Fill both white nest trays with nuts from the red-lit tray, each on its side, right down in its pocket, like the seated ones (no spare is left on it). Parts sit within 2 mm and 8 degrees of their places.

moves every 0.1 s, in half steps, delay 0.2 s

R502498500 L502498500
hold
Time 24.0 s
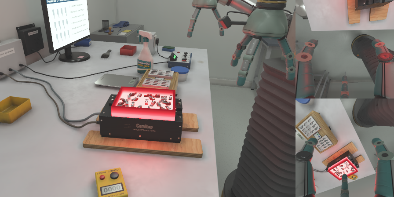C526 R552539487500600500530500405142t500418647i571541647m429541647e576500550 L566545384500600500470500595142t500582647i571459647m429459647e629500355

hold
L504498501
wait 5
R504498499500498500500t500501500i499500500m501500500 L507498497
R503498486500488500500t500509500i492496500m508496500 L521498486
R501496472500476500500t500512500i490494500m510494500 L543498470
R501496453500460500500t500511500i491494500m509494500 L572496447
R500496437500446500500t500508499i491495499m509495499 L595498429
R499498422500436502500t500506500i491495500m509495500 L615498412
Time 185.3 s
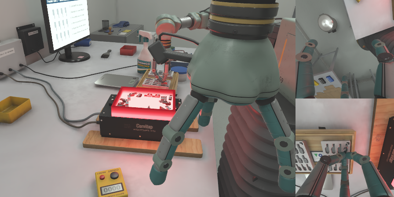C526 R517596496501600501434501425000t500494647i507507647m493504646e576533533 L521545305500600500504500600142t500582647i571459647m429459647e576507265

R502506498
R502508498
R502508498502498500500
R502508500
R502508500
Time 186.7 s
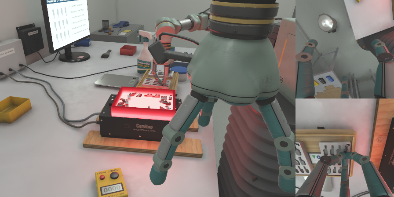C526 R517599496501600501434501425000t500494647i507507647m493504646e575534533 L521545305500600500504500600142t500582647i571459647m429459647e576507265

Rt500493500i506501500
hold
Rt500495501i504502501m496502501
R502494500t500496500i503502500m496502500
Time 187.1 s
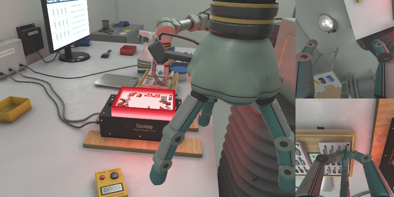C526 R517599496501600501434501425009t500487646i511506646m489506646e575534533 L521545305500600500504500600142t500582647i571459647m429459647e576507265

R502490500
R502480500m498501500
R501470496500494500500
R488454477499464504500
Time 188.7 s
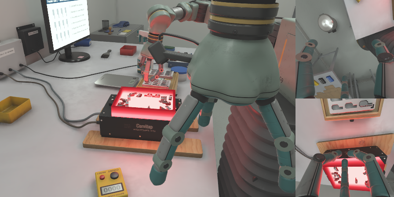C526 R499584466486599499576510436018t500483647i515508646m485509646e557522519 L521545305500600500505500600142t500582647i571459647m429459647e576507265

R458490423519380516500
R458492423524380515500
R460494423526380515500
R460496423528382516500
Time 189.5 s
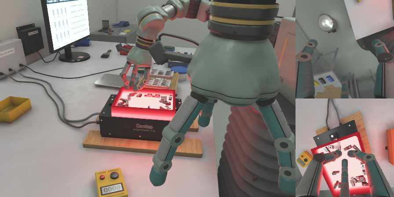C526 R484582441473596497575523562018t500483647i515508646m485509646e543515500 L521545304500600500504500600142t500582647i571459647m429459647e576507265

R482502466517442509500
R488504477511462506500
R494504489506478503500
hold
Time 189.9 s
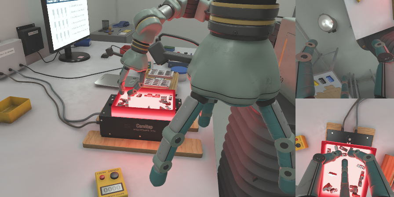C526 R479583433469595496541517590018t500483647i515508646m485509646e539514493 L521545304500600500504500600142t500582647i571459647m429459647e576507265

R500500500
R502498500
hold
hold
R504518501
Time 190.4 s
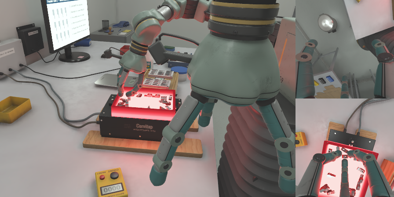C526 R478584432468595495535516592018t500483647i515508646m485509646e538514491 L521545304500600500505500600142t500582647i571459647m429459647e576507265

R504538501500498500500
R504544503
R502534502
R506520503
R510508502
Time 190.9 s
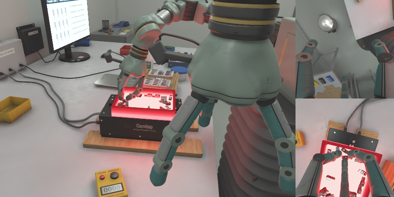C526 R479588432468595495534516593018t500483647i515508646m485509646e537517491 L521545304500600500504500600142t500582647i571459647m429459647e576507265

R513504505
R513502505
R515502505m495502502
R515502505m495503503
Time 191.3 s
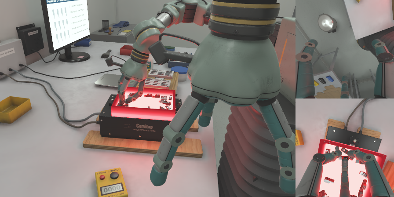C526 R479590432468595495534516593015t500483647i514509646m489507645e537518492 L521545304500600500505500600142t500582647i571459647m429459647e576507265

R517502505m494503503
R517500505m493504504
R517498505m492504504
R515492505m492505504
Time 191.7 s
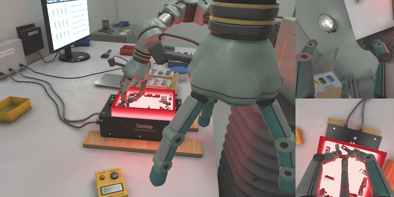C526 R481590432468595495534516593015t500483647i514509646m489506645e538518493 L521545304500600500504500600142t500582647i571459647m429459647e576507265

R513482505m493504503
R509468504500498500500m501500499
R508458502504486499500m503498498
R504454503511470496500m504498498
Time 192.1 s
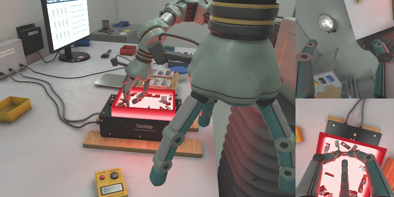C526 R483590432468595495534516593021t500483647i514509646m482511648e538517494 L521545304500600500504500600142t500582647i571459647m429459647e576507265

R502460502518444491500
R500468502525422487500
R498478502528400483500
R496486501529388479500
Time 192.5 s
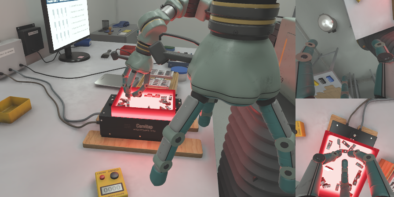C526 R484583433471595495521511597018t500483647i514509646m485509647e539513493 L521545304500600500505500600142t500582647i571459647m429459647e576507265

R498494502527382479500
R498500502523380478500
R498506500516388479500
R498510502512400480500
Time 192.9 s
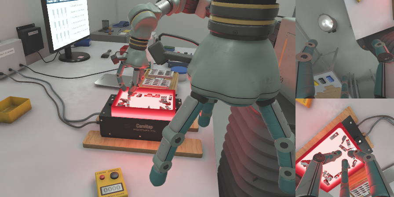C526 R484581433484599497464496593018t500483647i514509646m485509646e538509487 L521545304500600500504500600142t500582647i571459647m429459647e576507265

R500514502507420485500
R500516502504438489500
R502514502502460492500
R502512502501476496500
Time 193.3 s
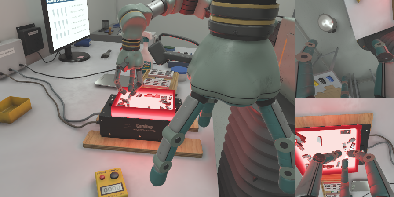C526 R483583433496600500418497558018t500483647i514509646m485509646e535509481 L521545304500600500504500600142t500582647i571459647m429459647e576507265

hold
hold
hold
hold
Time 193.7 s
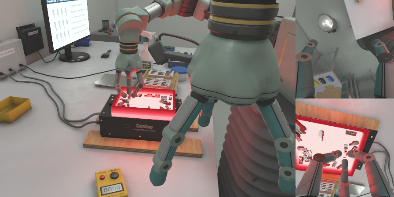C526 R483585433500600500409500542018t500483647i514509646m485509646e534511480 L521545304500600500505500600142t500582647i571459647m429459647e576507265

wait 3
R504498503
hold
hold
R502496502499488506500
R498496502499476514500
R496496501501458527500
R494496501503444535500
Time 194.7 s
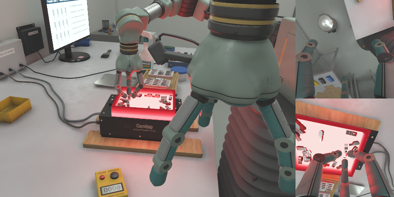C526 R483586433499600500409499540018t500483647i514509646m485509646e534511480 L521545304500600500504500600142t500582647i571459647m429459647e576507265

R492496500506434544500
R490498500509430547500
R494510501508448534500
R498524500504470519500
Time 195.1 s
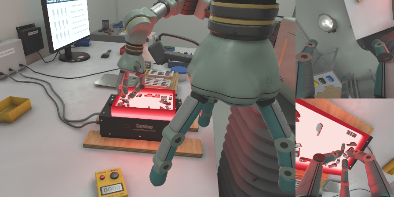C526 R481585433482598499403482514018t500483647i514509646m485509646e537509485 L521545304500600500504500600142t500582647i571459647m429459647e576507265

R500532500
R502528500
R506516501
R510508502
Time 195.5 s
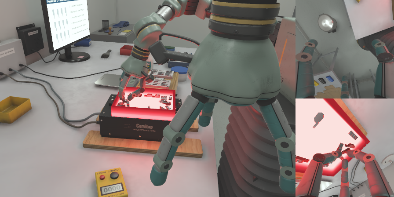C526 R480588432468595497406468491018t500483647i514509646m485509646e538511489 L521545304500600500504500600142t500582647i571459647m429459647e576507265

R513506505
R515504505
R515504505t500495502
R516502503t500493503
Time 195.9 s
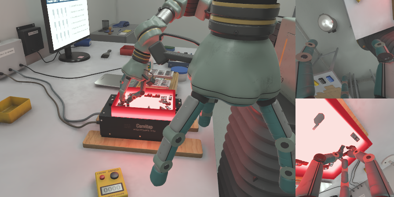C526 R480590432467594497406467490015t500487645i514509646m485509646e538511489 L521545304500600500504500600142t500582647i571459647m429459647e576507265

R516502503
R516502503
R516494503t500501500
R516488503
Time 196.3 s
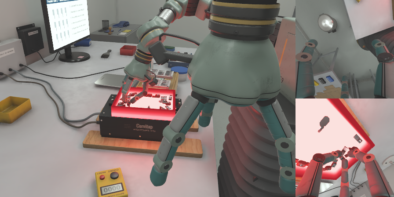C526 R483591433468595497406468490019t500482647i514509646m485509646e538511490 L521545304500600500504500600142t500582647i571459647m429459647e576507265

R514478503
R511466504500502500500
R506456503497508495500
R502452502496520489500
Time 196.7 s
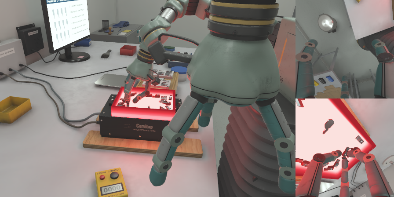C526 R485590433468595497406468491018t500482647i514509646m485509646e539510491 L521545304500600500505500600142t500582647i571459647m429459647e576507265

R498458502492538476500
R498468502490556466500
R496486499491564462500
R496500499493564462500
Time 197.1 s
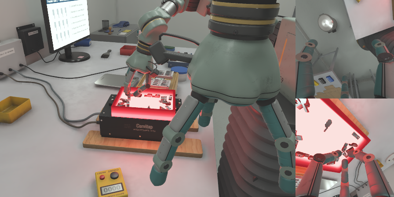C526 R485583433472596498404472500018t500483647i514509646m485509646e540507490 L521545304500600500504500600142t500582647i571459647m429459647e576507265

R498512500496554467500
R500518502499542475500
R501520504501528484500
R502516502
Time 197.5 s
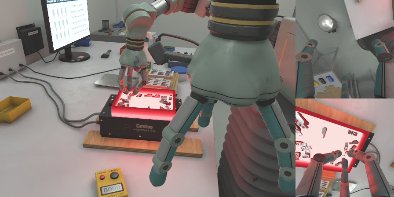C526 R484582433493600499406494535018t500483647i514509646m485509646e537508483 L521545304500600500504500600142t500582647i571459647m429459647e576507265

hold
hold
hold
hold
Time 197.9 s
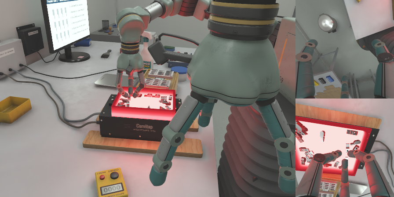C526 R484585433500600500411500546018t500483647i514509646m485509646e535510481 L521545304500600500505500600142t500582647i571459647m429459647e576507265

R502498502499518504500
R500496502498538508500
R497494504495564513500
R495492503492584519500
R493492503488602522500
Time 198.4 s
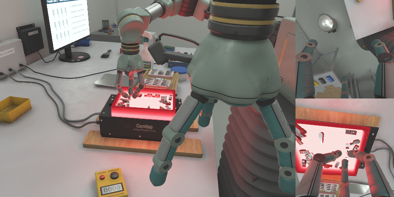C526 R484586433499600500415499553018t500483647i514509646m485509646e535510481 L521545304500600500504500600142t500582647i571459647m429459647e576507265

R492492500485614524500
R492492500479620524500
R492494500475620524500
R494494501473610521500
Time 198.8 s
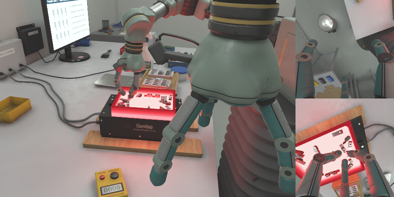C526 R482585433487599499453495588018t500483647i514509646m485509646e536510485 L521545304500600500504500600142t500582647i571459647m429459647e576507265

R495494503474596519500
R496494501477578516500
R498494502481560513500
R500496502486540508500
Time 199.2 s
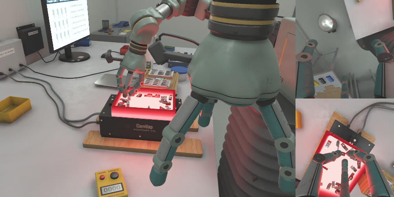C526 R481584433474596498514506599018t500483647i514509646m485509646e538512489 L521545304500600500504500600142t500582647i571459647m429459647e576507265

R500496502491522504500
R502498502
R502498502498504502500
hold
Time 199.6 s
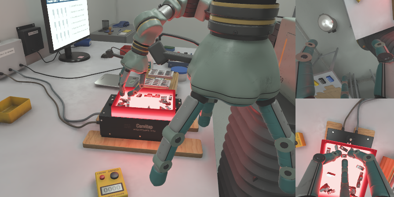C526 R480583433468595498539515591018t500483647i514509646m485509646e538513491 L521545304500600500504500600142t500582647i571459647m429459647e576507265

hold
hold
R502504498500496500500
R503510494500492500500
R503524494
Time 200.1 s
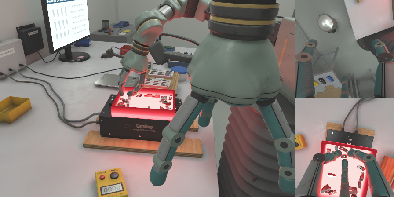C526 R480583433467594498541516590018t500483647i514509646m485509646e538513492 L521545304500600500504500600142t500582647i571459647m429459647e576507265

R503532496
R504534501500498500500
R504528501
R506518501
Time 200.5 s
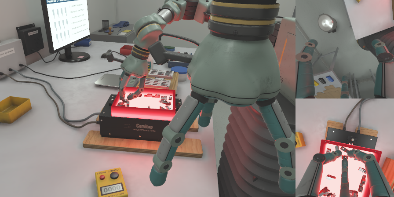C526 R480588432468595497538516591018t500483647i514509646m485509646e538515491 L521545304500600500504500600142t500582647i571459647m429459647e576507265

R510508502
R513504505m498501502
R513502505m496502503
R515500505
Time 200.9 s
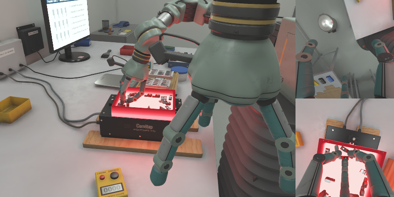C526 R480590432467594496537516591016t500483647i514509646m489507644e537517491 L521545304500600500504500600142t500582647i571459647m429459647e576507265

R515500505m493503504
R515500505m492504504
R515500505m491505504
R515498505m490505504
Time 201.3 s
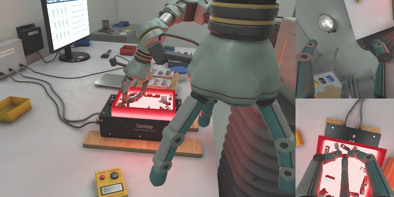C526 R482590432467594496537517591015t500483647i514509646m490506645e538517492 L521545304500600500504500600142t500582647i571459647m429459647e576507265

R514492503m497502501
R514478503m502499499e506482501
R512466502500498500500m504498498
R508456502505486497500
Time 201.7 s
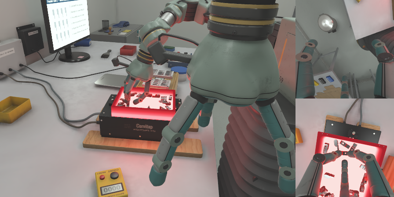C526 R484590433467594496537516591021t500483647i514509646m481510648e538517493 L521545304500600500504500600142t500582647i571459647m429459647e576507265

R504454503511468494500
R502460502518444489500
R500468502523420484500
R498478502526402481500
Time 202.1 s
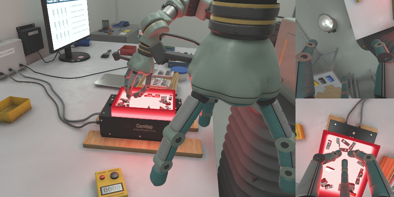C526 R485584433470595497528512595018t500483647i514509646m485509647e540512493 L521545304500600500504500600142t500582647i571459647m429459647e576507265

R498486502527388479500
R498496502525382478500
R498502502521380478500
R498506502516388479500
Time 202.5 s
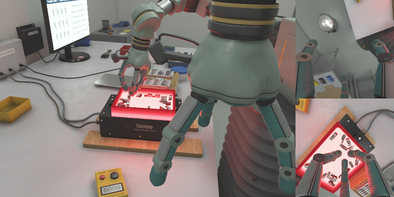C526 R485581433482598498475498597018t500483647i514509646m485509647e539508489 L521545304500600500504500600142t500582647i571459647m429459647e576507265

R498510502510400480500
R500514502507420485500
R500514500502438488500
R502514500502460492500
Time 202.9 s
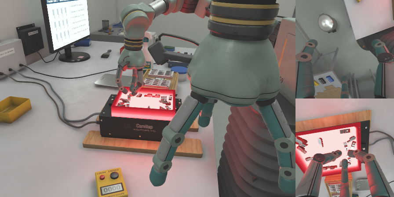C526 R485583433495600499424497565018t500483647i514509646m485509647e537508483 L521545304500600500504500600142t500582647i571459647m429459647e576507265

R502512502501476496500
hold
hold
hold
